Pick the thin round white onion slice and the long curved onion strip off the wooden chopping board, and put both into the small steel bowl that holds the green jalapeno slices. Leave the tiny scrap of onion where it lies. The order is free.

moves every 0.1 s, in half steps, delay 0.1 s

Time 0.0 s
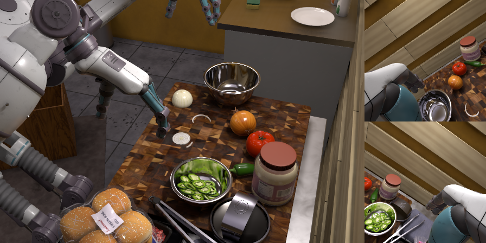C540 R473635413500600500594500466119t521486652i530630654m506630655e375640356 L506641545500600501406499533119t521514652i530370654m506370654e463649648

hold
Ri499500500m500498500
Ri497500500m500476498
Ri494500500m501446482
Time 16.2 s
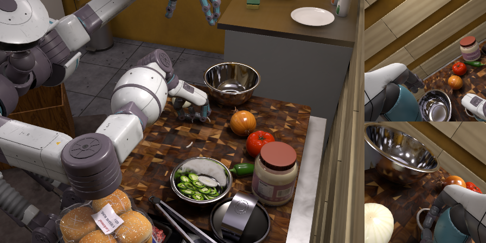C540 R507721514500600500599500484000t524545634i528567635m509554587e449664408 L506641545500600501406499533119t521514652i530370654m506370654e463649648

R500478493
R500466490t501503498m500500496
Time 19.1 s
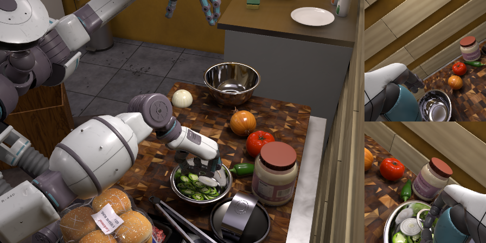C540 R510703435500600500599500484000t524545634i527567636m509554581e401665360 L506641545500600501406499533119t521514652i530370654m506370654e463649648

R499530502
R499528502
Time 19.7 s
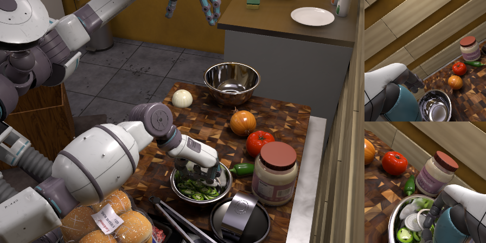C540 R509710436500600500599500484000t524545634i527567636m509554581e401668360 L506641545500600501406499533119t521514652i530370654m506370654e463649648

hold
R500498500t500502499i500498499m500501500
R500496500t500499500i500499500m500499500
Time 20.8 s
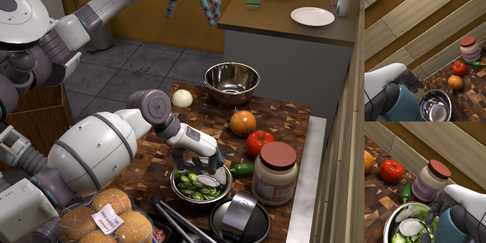C540 R509698435500600500599500484012t524535634i526580635m509554590e400663360 L506641545500600501406499533119t521514652i530370654m506370654e463649648

R472420488t500490502i499510500
R466424486t500493501m500500501
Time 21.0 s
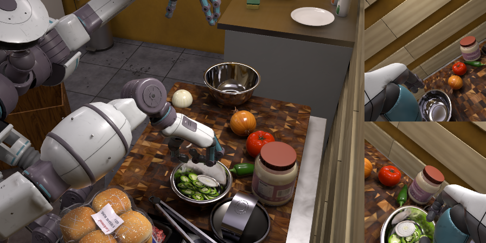C540 R506689434500600500599500484022t524529633i525587636m509554592e399660360 L506641546500600501406499533119t521514652i530370654m506370654e462649648

R463436486t500497500
R464450485
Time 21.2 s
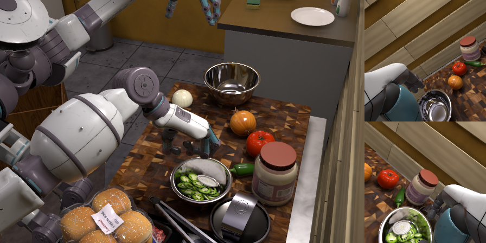C540 R503683433500600500599500484028t524524635i525591636m509554592e396657360 L506641545500600501406499533119t521514652i530370654m506370654e462649649

R474464489
R483478493e485486497
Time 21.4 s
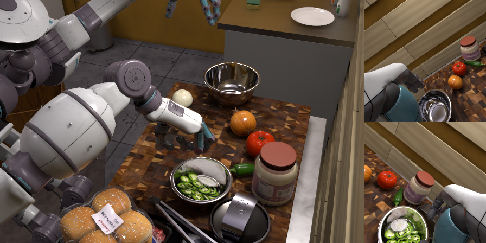C540 R499676431501600500599499484029t524524634i525592636m509554593e393655359 L506641545500600501406499533119t521514652i530370654m506370654e462649649

R492490497
hold
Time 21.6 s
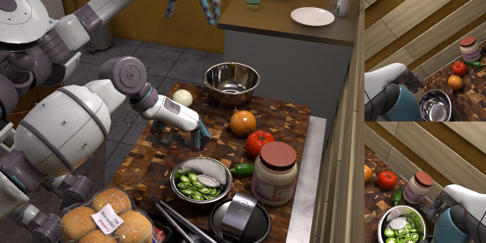C540 R497675431500600500599500484028t524524634i525592636m509554593e392654358 L506641545500600501406500533119t521514652i530370654m506370654e463649648

R500500500
hold
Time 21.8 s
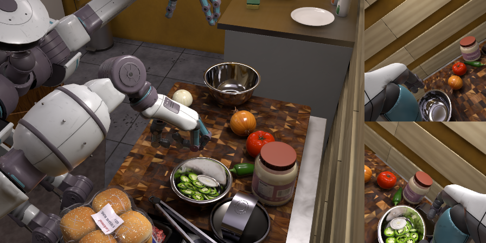C540 R497674431500600500599500484028t524524634i525592636m509554593e391653358 L506641545500600501406499533119t521514652i530370654m506370654e463649648

hold
hold
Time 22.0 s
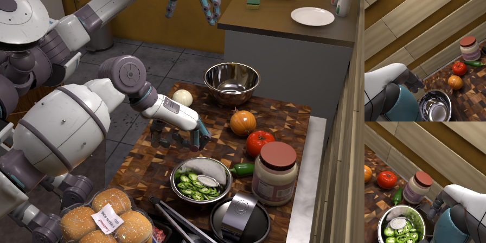C540 R497674431500600500599500484028t524524634i525592636m509554593e391653358 L506641545500600501406499533119t521514652i530370654m506370654e463649648

hold
hold
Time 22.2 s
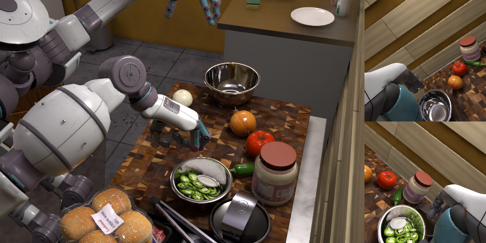C540 R497675431500600500599500484028t524524634i525592636m509554593e391653358 L506641545500600501406499533119t521514652i530370654m506370654e463649648

hold
hold
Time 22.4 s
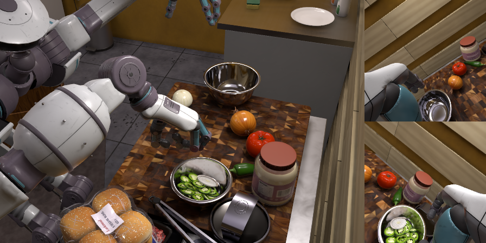C540 R497675431500600500599500484028t524524634i525592636m509554593e391653358 L506641545500600501406499533119t521514652i530370654m506370654e463649648

done
